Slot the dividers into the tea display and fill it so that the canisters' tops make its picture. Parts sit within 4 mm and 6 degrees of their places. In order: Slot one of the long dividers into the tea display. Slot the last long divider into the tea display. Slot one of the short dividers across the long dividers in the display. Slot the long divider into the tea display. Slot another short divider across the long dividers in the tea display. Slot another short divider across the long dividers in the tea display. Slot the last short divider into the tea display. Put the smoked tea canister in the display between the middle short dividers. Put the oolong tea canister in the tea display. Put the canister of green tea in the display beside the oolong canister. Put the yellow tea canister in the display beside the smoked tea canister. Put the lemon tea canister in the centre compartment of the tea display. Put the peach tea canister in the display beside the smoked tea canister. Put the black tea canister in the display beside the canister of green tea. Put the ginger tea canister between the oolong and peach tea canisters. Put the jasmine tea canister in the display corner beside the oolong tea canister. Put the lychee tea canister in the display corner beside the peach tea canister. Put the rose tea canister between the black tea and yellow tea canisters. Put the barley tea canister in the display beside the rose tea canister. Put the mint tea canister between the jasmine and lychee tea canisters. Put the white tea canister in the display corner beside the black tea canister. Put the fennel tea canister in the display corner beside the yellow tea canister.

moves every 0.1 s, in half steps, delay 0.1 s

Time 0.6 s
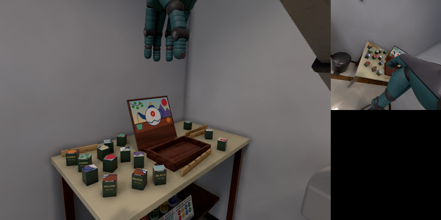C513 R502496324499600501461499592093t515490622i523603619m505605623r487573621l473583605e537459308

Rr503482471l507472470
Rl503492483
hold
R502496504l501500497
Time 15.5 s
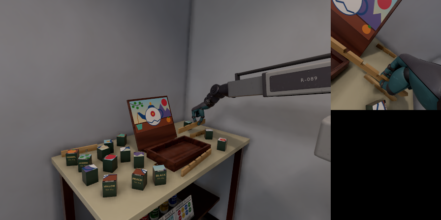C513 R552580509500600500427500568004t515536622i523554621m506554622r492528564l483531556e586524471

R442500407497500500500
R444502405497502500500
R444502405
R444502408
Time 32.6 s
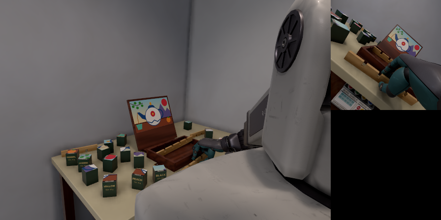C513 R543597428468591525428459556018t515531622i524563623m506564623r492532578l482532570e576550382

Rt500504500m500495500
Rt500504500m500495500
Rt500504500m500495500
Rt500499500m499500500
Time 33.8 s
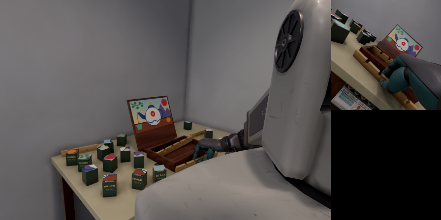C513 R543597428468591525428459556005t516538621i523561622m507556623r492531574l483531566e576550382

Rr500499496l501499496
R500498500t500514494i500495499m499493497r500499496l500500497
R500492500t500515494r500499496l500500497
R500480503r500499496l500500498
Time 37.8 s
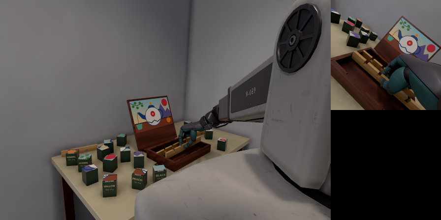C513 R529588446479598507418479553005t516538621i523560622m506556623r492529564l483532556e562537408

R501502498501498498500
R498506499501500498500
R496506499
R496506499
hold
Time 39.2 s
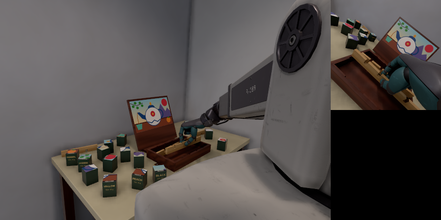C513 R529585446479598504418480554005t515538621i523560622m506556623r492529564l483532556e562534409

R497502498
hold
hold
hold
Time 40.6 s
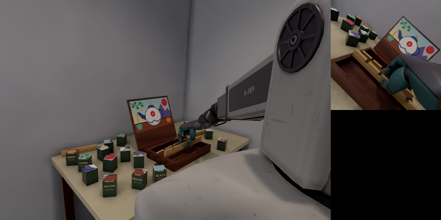C513 R528586446483598509418481554004t515538621i523560622m505555622r492528564l483531557e560535406

R500504497
R496504499
R496506499497500500500
hold
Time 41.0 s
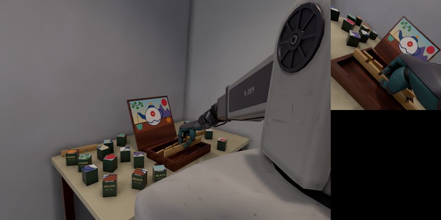C513 R528587445483598509418481554004t515538621i523560622m505555622r492528564l483531557e560535405

R499506502
R499504504499498502500
R500502503499500502500
R503502500
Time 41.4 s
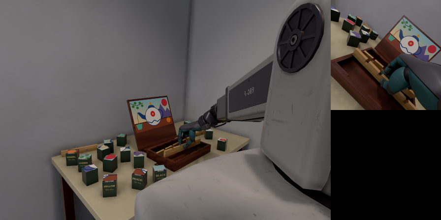C513 R528588445482598508418481554004t515538621i523560622m505556622r492528564l483531557e560536406

R503504500
R502506504499500502500
R501506506
R502504504
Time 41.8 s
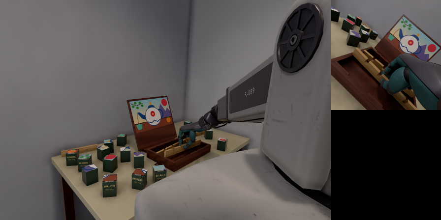C513 R528589445482598507418481554004t515538621i523560622m505556622r492528564l483531557e560537406

hold
hold
hold
R502496504500498497500
R505494506t498514494m500492496
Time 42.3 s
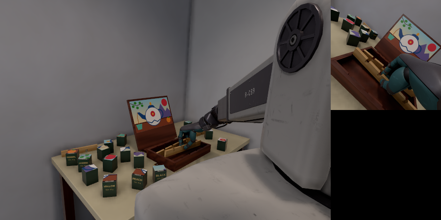C513 R529589446482598507418481554004t515538621i523560622m505556622r492528564l483531557e561537407

R505498506
R504504505502500497500
R501504506
R501502506502502497500
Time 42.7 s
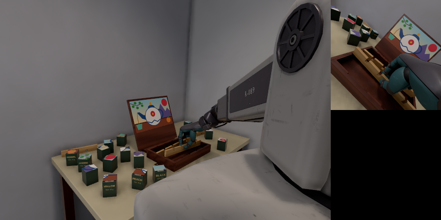C513 R529589446483598507417482553004t516538621i523560622m506556622r492528564l483531557e561537407

R504502505501500498500
R504502501501498498500
R503504500504498495500
R500508500506500495500
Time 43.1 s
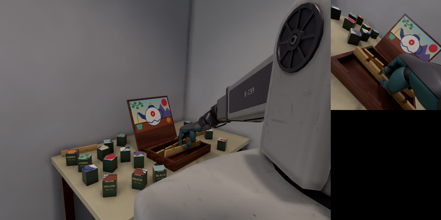C513 R529589446484598508417482553004t516538621i523560622m506556622r492528564l483531557e560537407

R497508500505502496500
hold
R499502502501500498500
hold
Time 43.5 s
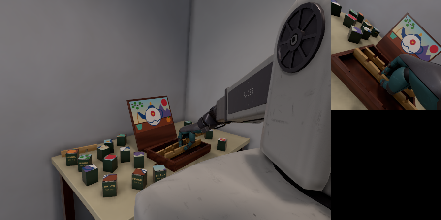C513 R529590446486598511417483553004t515538621i523560622m506556622r492528564l483531557e559537405

hold
R500500503t498517493i499493498m500490496
R500498503t500526486i498487496m499485492r500501499
Rt501528485i498486496m499484492
R499504502
R500508500m497485493r500500498
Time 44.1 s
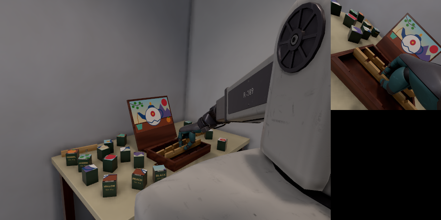C513 R529590446487599511417483553003t516538621i523559622m508555623r492529564l483531557e559537405

R500512503t501529485m499485492
R500512503
R500512503m501484491
R502512504
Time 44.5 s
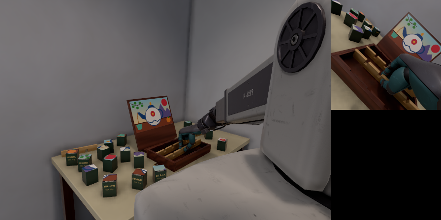C513 R528592445487599511417483553003t515538621i523558622m503554622r492529564l483531557e559539405

R502512504
R500508503499498502500
Rt501529484m499486492
R500504503500500500500
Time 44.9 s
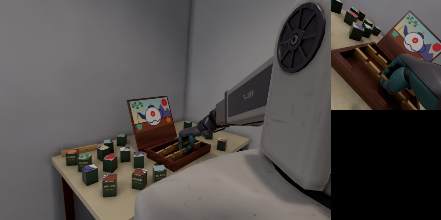C513 R529594446486598511417483553003t515538622i523558622m506554623r492529564l483531557e559541406

hold
Rm500485491
Rt500523489i499491497m501487493
R500502503t500508497i500497499m500496498r500500499l500500501
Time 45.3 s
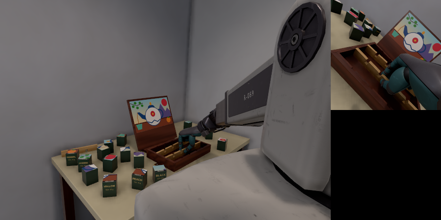C513 R528594445486598511417483553003t515538621i523558622m505555622r492529564l483531557e559541406

R499500502t499500500i499500500m497500500r500500501l501500500
R499498502t500499500i499500500m499500500r499500500l501500500
R499492502t500499500i500501500m499501500r500500499l501500500
R500482503r500500499l499500500
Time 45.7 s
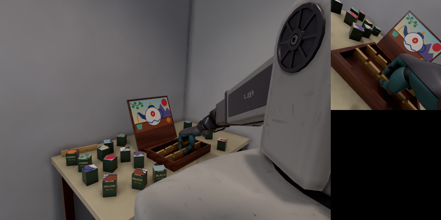C513 R528594446486598511417483553007t515536622i522560622m504556623r492529565l483530556e559540405

R497472500t499498499i500503500m499503499l500500501
R477464498498502499500t499494499i500506500m500507499r500500503l500500503
R448462496498506499500m501507500l500501508
R419466494500510497500t500496500i501503500m502505500r499501509l500500506
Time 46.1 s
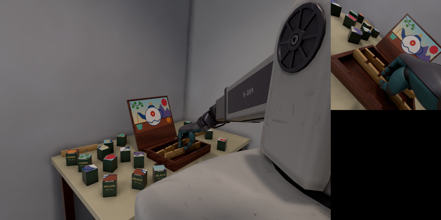C513 R527588445487599510417483553012t515533621i523563623m503559622r493529565l483530557e557536405

R400474490501512496500t500499501i501499501m502502501l500501509
R393480490501512496500
R392484491500512497500r500501503l500502505
R390486493500512497500t500501500r500501503l500502504
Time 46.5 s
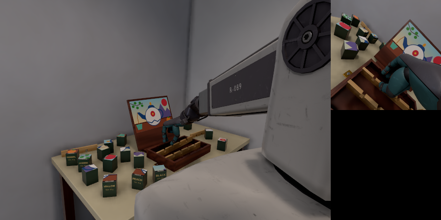C513 R508582444490599511421486560020t515530622i524565623m506564623r492530574l482531566e539530401

R389488492500512497500r500501503l500501502
R388490493500512497500l500501502
R389492494498512499500
R391496498497510498500
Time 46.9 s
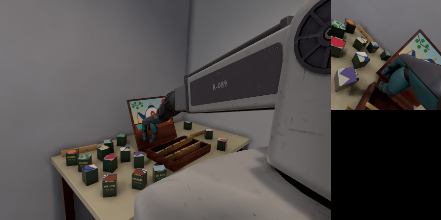C513 R484580442494599512426488566019t515530622i524564623m506564623r492531577l482532569e518527398

R390500500497510498500l500500501
R390502503497510498500
R389504504496510499500
R391506508496510499500
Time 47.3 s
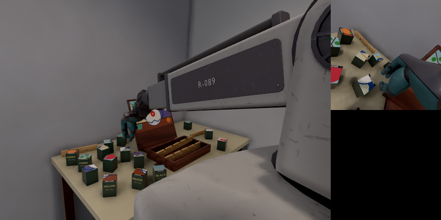C513 R461579442497599510431491572019t515530622i524564623m506564623r492531578l482533570e496526398

R390508510496510499500
R392510511494508498500
R392512511494508498500
R392514511496508499500
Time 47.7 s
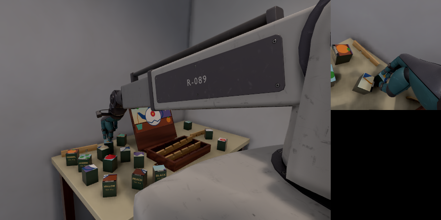C513 R438581443499600506436495577019t515530622i524564623m506564623r492531578l481532570e473527401

R393514512494508501500
R404514511494508501500
R420514510496506499500
R440516507497504500500
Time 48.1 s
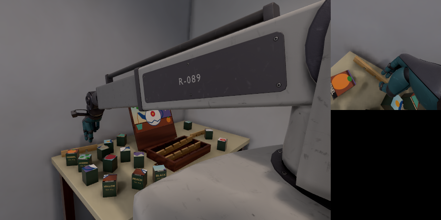C513 R416584446500600502441498580018t515530622i524564623m506564623r492531578l481532570e452529406

R461516506497502500500
R482514504
R496508502
hold
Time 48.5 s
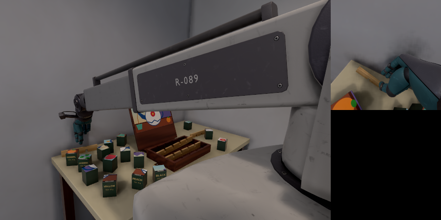C513 R406587447500600500442500582018t515530622i524564623m506564623r492531578l482532570e442532408

hold
R502500501
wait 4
R504498501
hold
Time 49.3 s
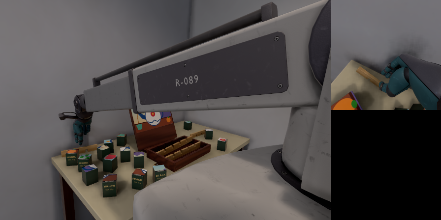C513 R406588447500600500442500582018t515530622i524564623m506564623r492531578l481532570e442532408

hold
hold
R502510501
R502522501
R502530501
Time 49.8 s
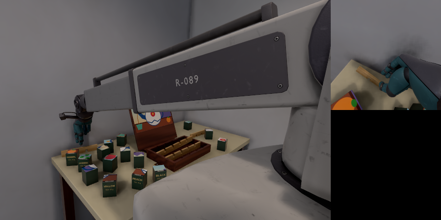C513 R407588446500600500442500582018t515530622i524564623m506564623r492531578l481532570e442533408

R502530501
R502528501
R502524501
R502518501
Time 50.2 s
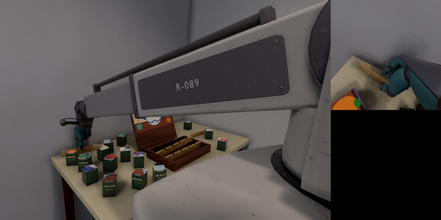C513 R407594447500600500442500582018t515530622i524564623m506564623r492531578l481532570e442538408

R502510501
R500504500
hold
hold
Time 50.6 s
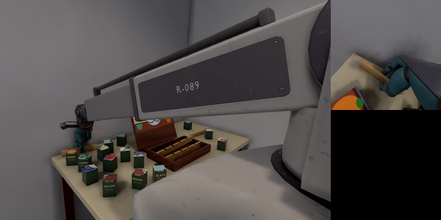C513 R407597446500600500442500582018t515530622i524564623m506564623r492531578l481532570e442541408

hold
Rt500504500i500495499m501496500
Rt500505500i500494499m501494500
Rt500505500
Rt500504500m500494500
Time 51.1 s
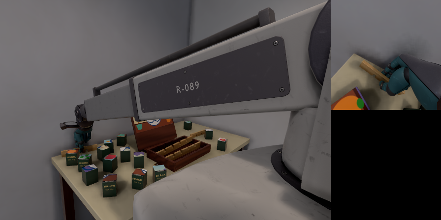C513 R407597446500600500442500582011t515534622i524559622m507560623r492531578l482532570e442541408

Rt500504500i500496499m500494500
Rt500499500i500496499m500494500
R502500501i500496499m500500499
Rt501506498i499500500m499497498
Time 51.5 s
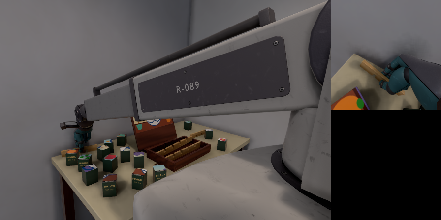C513 R407597446500600500442500582007t515534623i524556622m507555624r492531578l481532570e442541408

Rt501512496i499499500m499496498r500499497l501499498
Rt502516494i499497499m499493497r500499496l502499496
Rt501514495i499495499r500499496
Rt501512496r500499496l502500496
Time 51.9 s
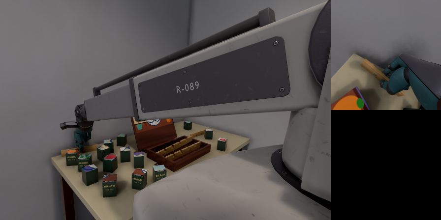C513 R407597446500600500442500582005t515537622i524557622m506556623r492530575l482532567e442541408

Ri499494498r500499496l501499496
Rr500499496
Rr500499496l501499496
R502494501r500499496l501500496
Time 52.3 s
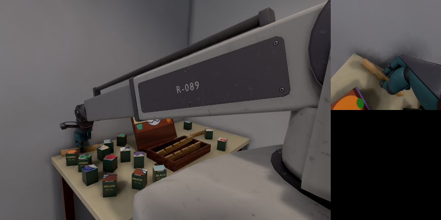C513 R407597446500600500442500582004t515537622i523557622m506555623r492529572l483531563e442541408

R502486501
R502468501t500512496r500499496l500500497
R502448501
R510430500500504500500r500500496l500500498
